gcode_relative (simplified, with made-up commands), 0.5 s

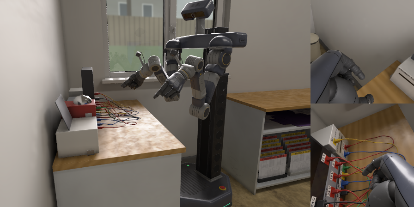R 508 -122 984, 79 -29 -54, -49 -83 -27, 48, tips 15 4 124, 15 89 125, 7 44 74, -10 40 66, -22 39 59. L 526 267 995, 56 -47 -68, -65 -76 -1, 18, tips 15 -24 124, 15 -71 125, 6 -43 74, -10 -40 66, -21 -39 60. Base. Camera 1021 1032 1175, -52 -82 -23, -84 54 0

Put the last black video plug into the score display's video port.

M2
